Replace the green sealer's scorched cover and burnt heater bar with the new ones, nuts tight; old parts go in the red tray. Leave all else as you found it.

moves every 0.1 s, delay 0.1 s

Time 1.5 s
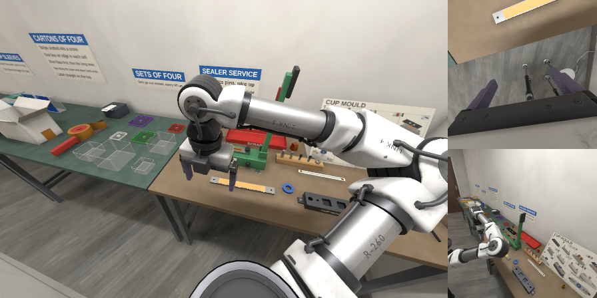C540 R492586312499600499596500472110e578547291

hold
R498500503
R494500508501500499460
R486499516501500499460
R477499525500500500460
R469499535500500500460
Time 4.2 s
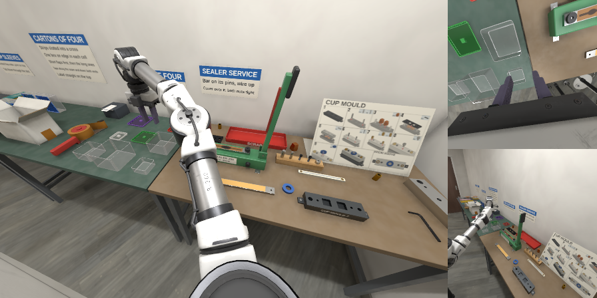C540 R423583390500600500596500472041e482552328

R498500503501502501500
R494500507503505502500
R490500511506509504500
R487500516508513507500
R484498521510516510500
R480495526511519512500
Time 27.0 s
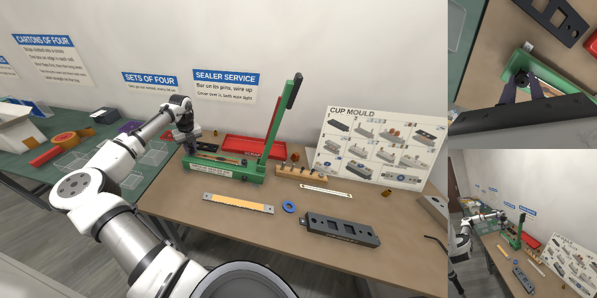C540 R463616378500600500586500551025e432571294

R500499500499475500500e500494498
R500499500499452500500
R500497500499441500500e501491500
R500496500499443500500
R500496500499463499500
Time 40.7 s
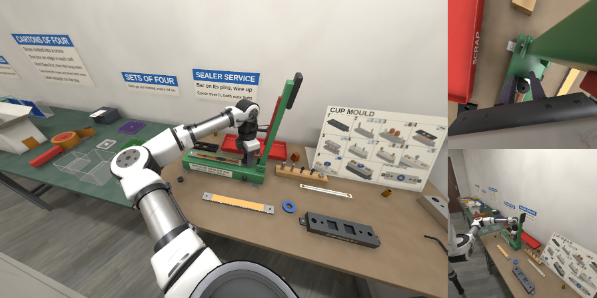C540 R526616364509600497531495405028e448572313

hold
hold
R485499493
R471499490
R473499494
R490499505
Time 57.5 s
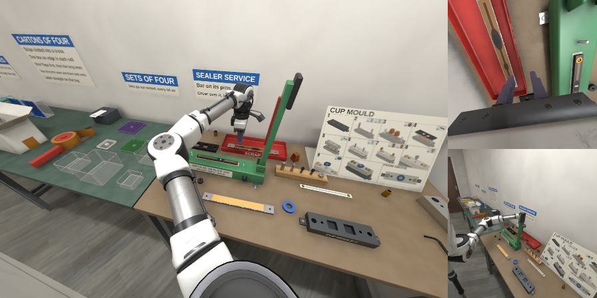C540 R517610394500600500476500403032e465570325

R451494462e451501464
R451499462e453502460
R456503466500501500500e461504463
R464505472e470507469
R477506481e481506479
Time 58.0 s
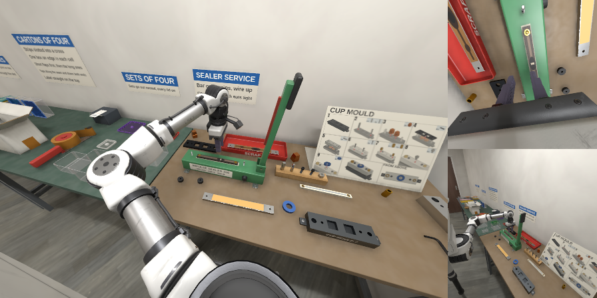C540 R494608375500600501475501403032e441569306

R487505490e490503488
R494503496499500500500
hold
hold
hold
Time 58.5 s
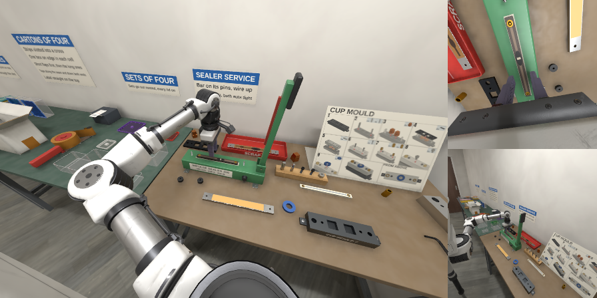C540 R488610371500600500475500403032e436571300

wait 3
R500504500
R500508500
R500514500
R500518501
R500519501
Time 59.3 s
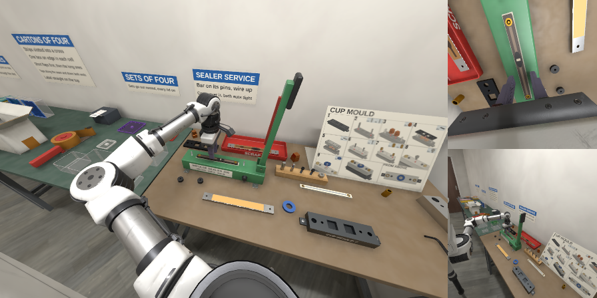C540 R488614371500600500475500403032e436573300

R500516500
R500511499
R500506500e500500500
hold
hold
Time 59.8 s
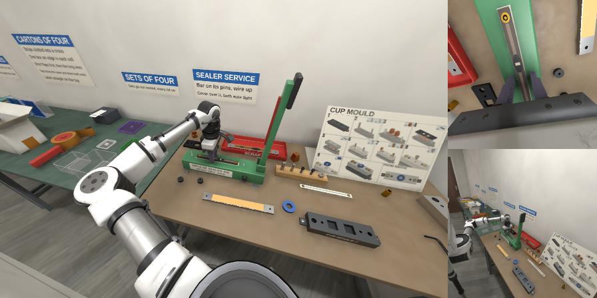C540 R488620371500600500475500403033e435577300

hold
R500501500500500500468
hold
hold
hold
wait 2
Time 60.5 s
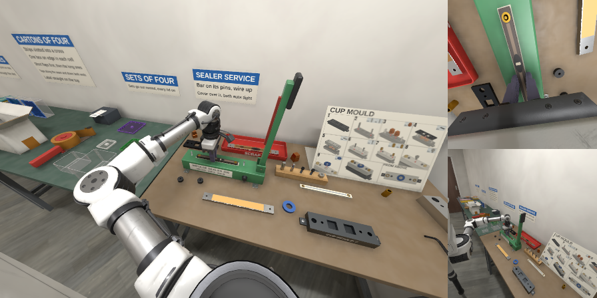C540 R488620371500600500475500403015e435576300

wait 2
R500497500
R500492501
R503484503
R507478506
R515477513
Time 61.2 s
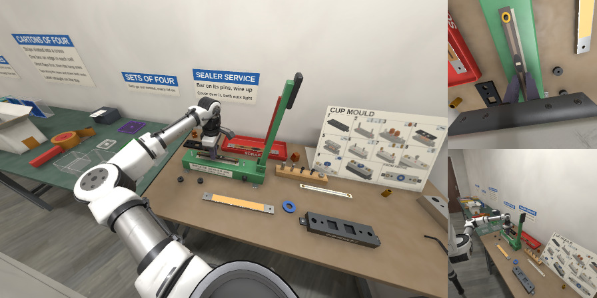C540 R489616372500600500475500403015e436575300

R524479522e523485524
R534486531e533486532
R541493537500499500500e541492537
R546498541e548495538
R547500542e552495535
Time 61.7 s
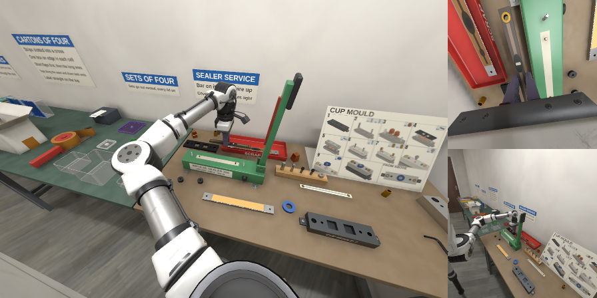C540 R503608385500600499475499403015e450569314

R546504542
R544508541501499500500
R542517538
R538525535
R531530529501500501500
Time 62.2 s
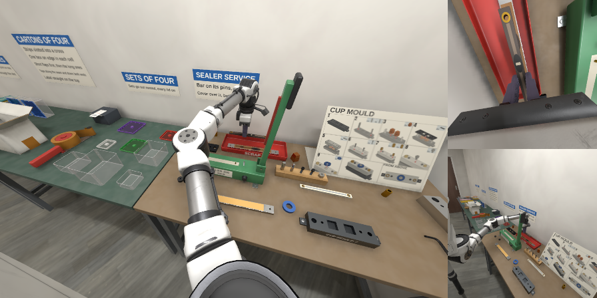C540 R526611406501600499477499403015e479569331

R523530522
R514523514e524507503
R507516508501499500500
hold
R501503501
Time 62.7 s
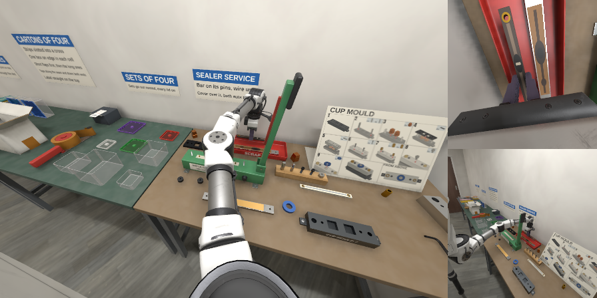C540 R537623417500600500477500403015e498574336

R500500500
hold
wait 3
R499504500
R499508500
R499515499
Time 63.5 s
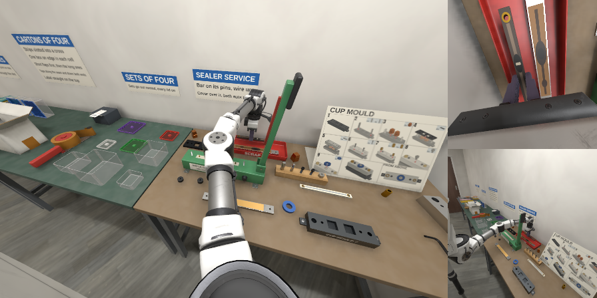C540 R537625417500600500477500403015e498575336

R499519499
R499520499
R500516500
R500510500
R500505500
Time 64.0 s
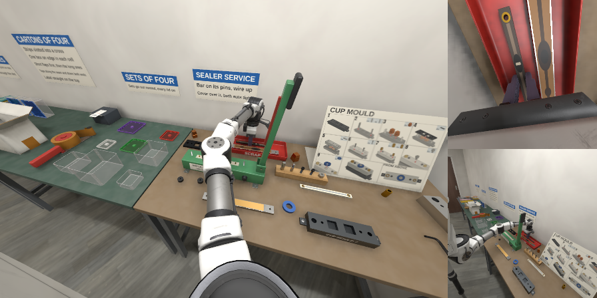C540 R537633416500600500477500403015e496580336

hold
R500503500
hold
hold
R500503500500500500510
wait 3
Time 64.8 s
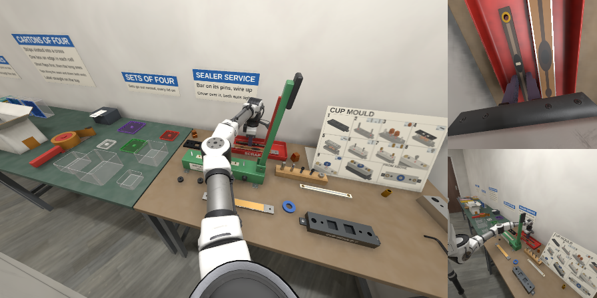C540 R537634417500600500477500403024e496580336

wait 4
R500499500
R500493500
R499482500
R497471499500500500507
R493461497e495478497
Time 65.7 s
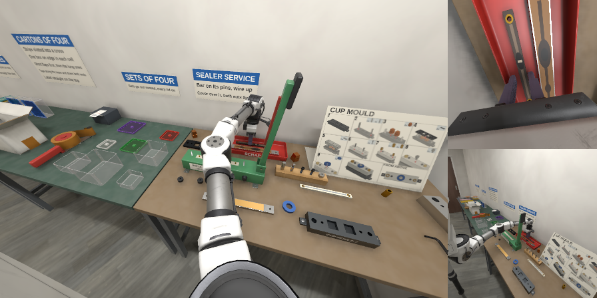C540 R536629416500600500477500403025e496579336

R489455496e491475495
R483458493e484478494
R479467491500500500500
R481480492
R486491494
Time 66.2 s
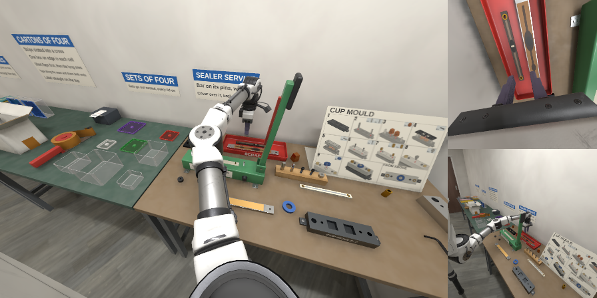C540 R529609413500600500477500403032e489568334

R493498497
hold
hold
hold
B495500500
B483500500
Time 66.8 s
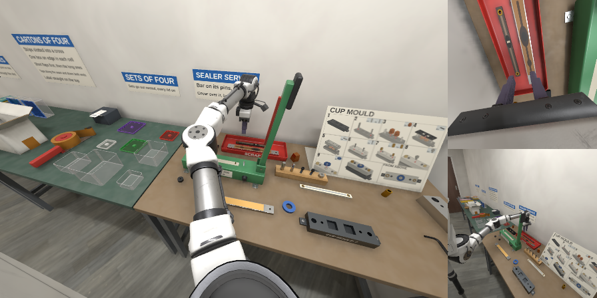C540 R526608412500600500477500403032e485567333

B467499500
B456499500
B454499500
B462499500
B479499500
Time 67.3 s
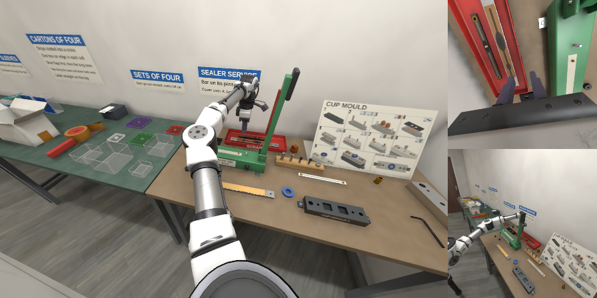C540 R526608412500600500477500403032e485567333

hold
hold
hold
hold
hold
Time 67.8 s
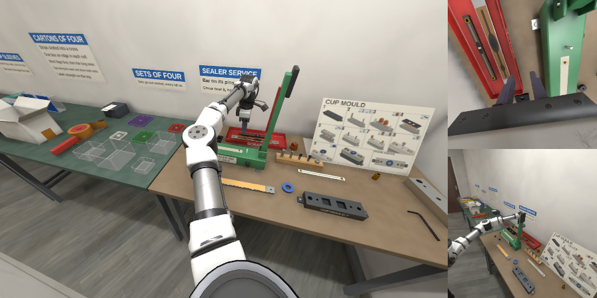C540 R526608412500600500477500403032e485567333

hold
R499500493
R498499483
R496499470500499500500
R495500457e457502485
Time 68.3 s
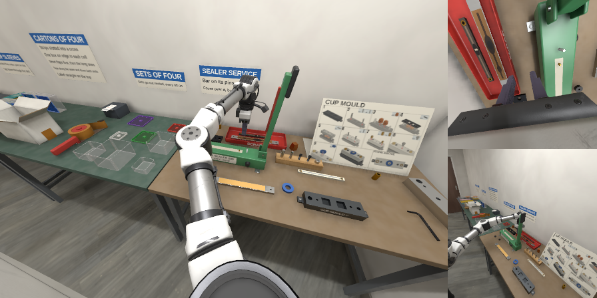C540 R526608408500600500477500403032e481568332

R496499445499499499500e452500479
R498498437499498499500e454500477
R504498434e462500478
R511499435498498500500e472500482
R522499439e486498490
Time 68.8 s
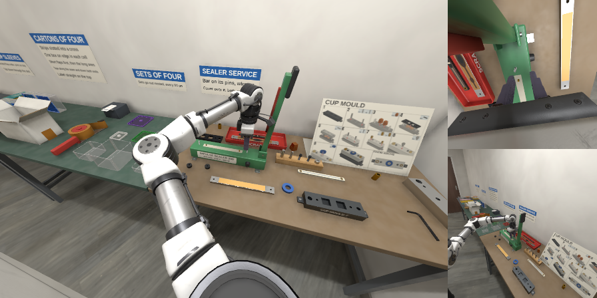C540 R526608377500600501480501402032e459568321

R532499445e499498499
R544499455e514497509
R553499466e528494517
R560500479499501500500e542493523
R563501489499502500500e551493524
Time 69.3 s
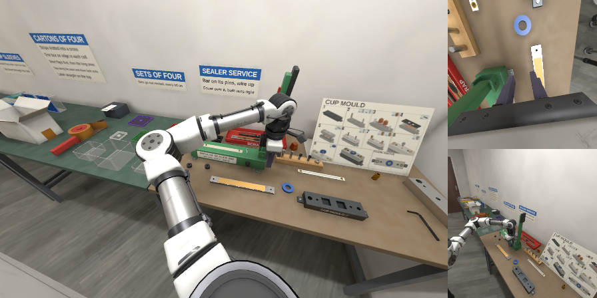C540 R547608354500600501481501402032e461566322

R565501499499502500500e557497523
R565501506e560496519
R564502512500502500500
R562506516
R558515517
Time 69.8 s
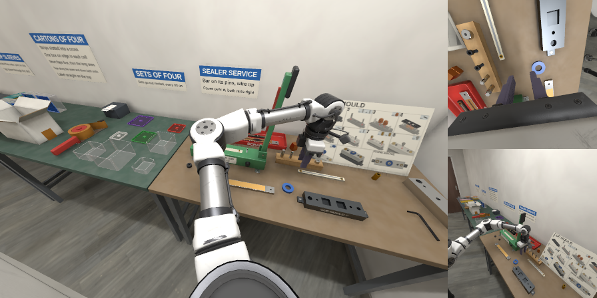C540 R581608356499600500477499403032e491564333

R552524517501501499500e551510503
R541530515
R531530512501501500500
R519525508
R510516505
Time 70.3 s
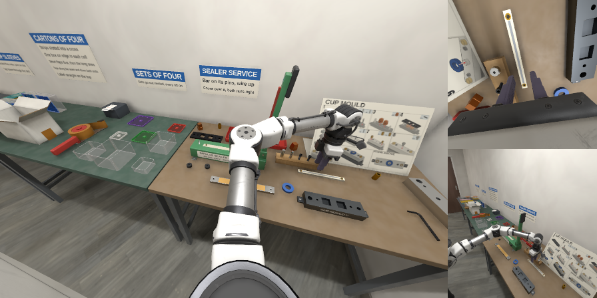C540 R604621363499600499476499403032e517570336

R503507502
R500502501
hold
hold
R500500500
hold
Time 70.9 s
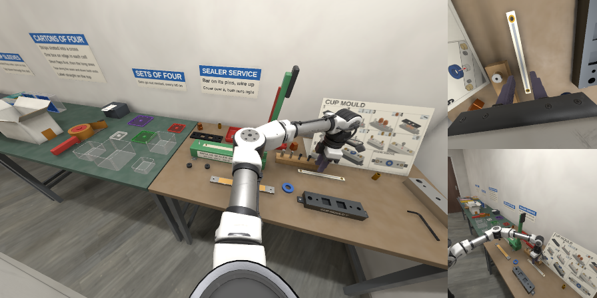C540 R605624364500600500476500403032e520572336

hold
R500504500
R501508499500501500500
R501514498
R501519498500501500500
R500521499500501500500e499509501
R500518499e498506500
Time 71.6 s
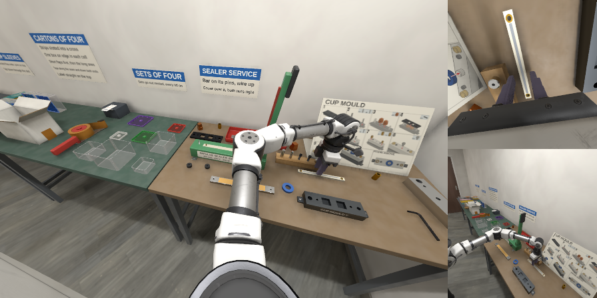C540 R605628364500600500475500403032e520576336

R500511499
R500506500
R500501500
R500501500500500500468
R500501500
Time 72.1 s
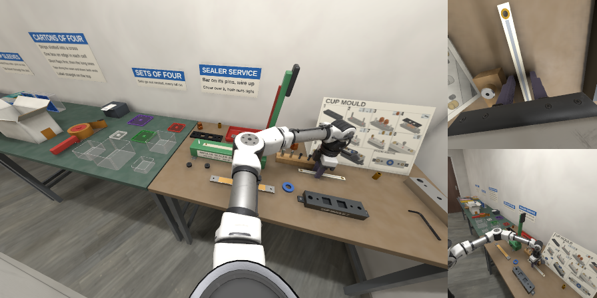C540 R605633364500600500474500403032e519577336

hold
hold
hold
hold
hold
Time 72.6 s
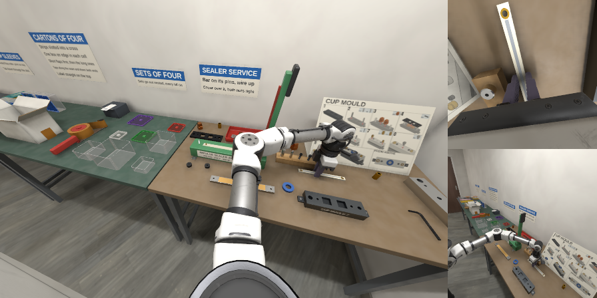C540 R605634364500600500474500403015e519577336

hold
R500496500
R500491500
R499483500
R496476499
R489467497
R481462494e479479499
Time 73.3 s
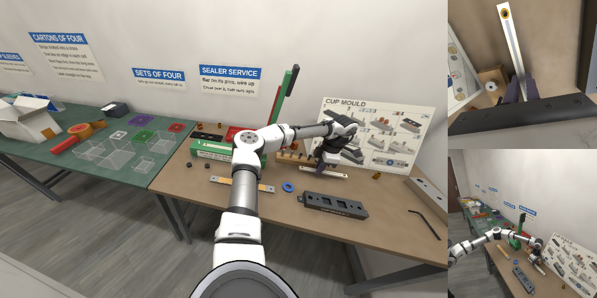C540 R605627363500600500474500403015e519574336

R470461491e469477499
R461464488e460480498
R452472486499500500500e452487497
R446481485e446492494
R442490486e441495490
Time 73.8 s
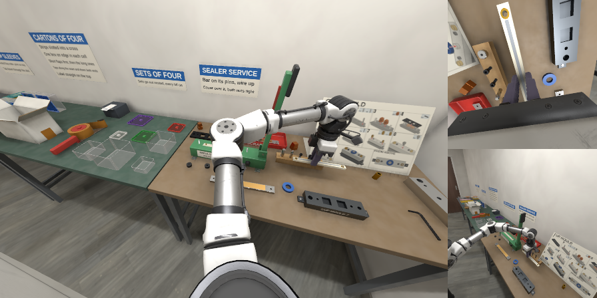C540 R588609358500600501474501403015e501564335

R439495488e441500487
R438498492499500500500e440503483
R437500497e442504479
R438501505e447506477
R439501513500499500500e453508476
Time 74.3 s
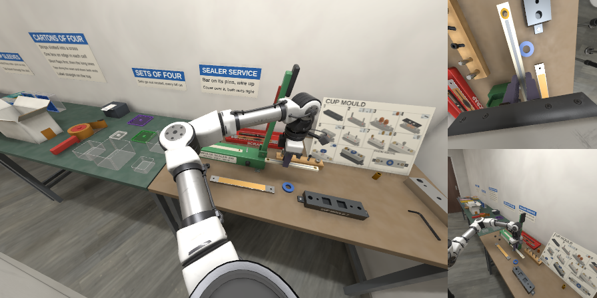C540 R556607352500600500474500403015e470564327

R441500520e458509476
R442500526e466507478
R444501531e473506481
R446501535501500500500e479506484
R448501537e485504488
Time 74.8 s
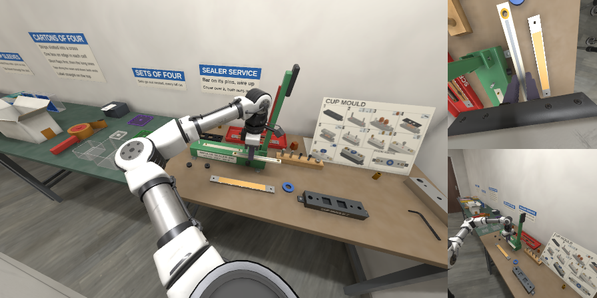C540 R525607363500600499475499403015e450568315

R449502538e490504492
R451506537e494503495
R455510535
R464514529501500501500
R473517522
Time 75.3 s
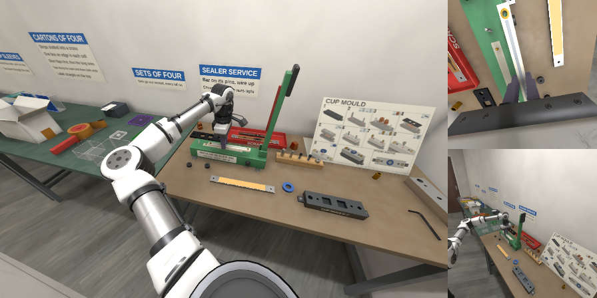C540 R500608379501600499475499403015e445570311

R484516513
R493512506
R498506502
hold
hold
